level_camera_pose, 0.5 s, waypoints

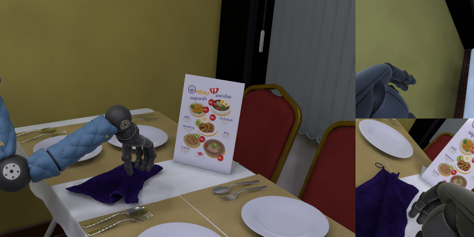R -99 635 1273, 0 100 0, 52 0 85, 32, tips 16 22 123, 26 71 125, 6 71 125, -15 71 121. L -629 137 1632, 0 100 0, -18 0 -98, 96, tips 17 13 122, 29 -106 123, 6 -107 125, -18 -107 121. Camera 712, 2 35 94, 100 -5 0
R475659568500600500552500585032t500500500i500500500m500500500r500500500 L343534658500600500482500402096t500500500i500500500m500500500r500500500

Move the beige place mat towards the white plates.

R478660556500600501499499600032i500499500
